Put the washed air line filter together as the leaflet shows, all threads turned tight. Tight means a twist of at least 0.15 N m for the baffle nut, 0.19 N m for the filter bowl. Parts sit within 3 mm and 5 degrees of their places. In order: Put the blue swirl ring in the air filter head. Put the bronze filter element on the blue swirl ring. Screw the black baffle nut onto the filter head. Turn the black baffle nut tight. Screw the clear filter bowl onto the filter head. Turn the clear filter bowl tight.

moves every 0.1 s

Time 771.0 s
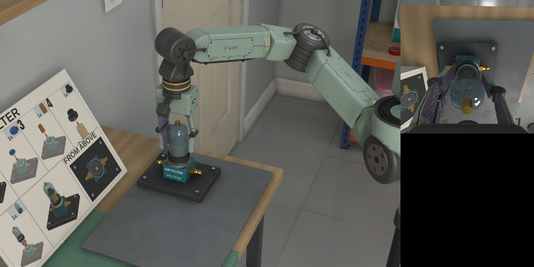C533 R485690541500600500595500470056e562649582

R500500500500445500500e500497499
R499500500500447500500
R500500500500447500500e499501500
R500500500500445500500e501495499
R500500500500446500500
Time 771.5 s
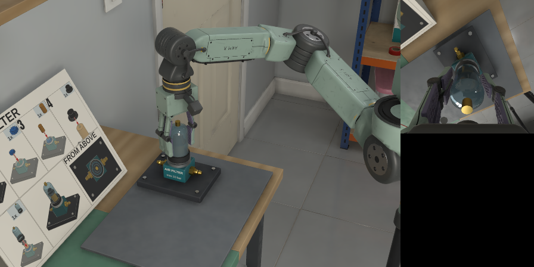C533 R484690540500600500575500566056e562649582

R500500500500446500500e500504501
R500501500500445500500e501497499
R500499500500446500500
R500499500500448500500
R500501500500466500500
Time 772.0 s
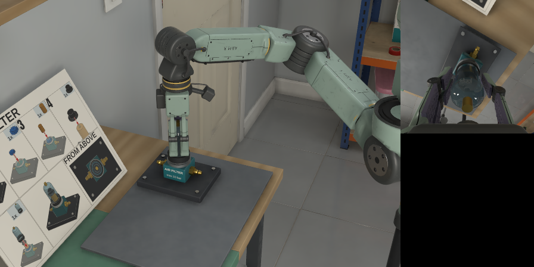C533 R484689540500600500485501599056e562651582

R500501500500485500479
R500500500500495500500
R500500500500501500500
R500500500500522500500
R500500500501544500500e505485498
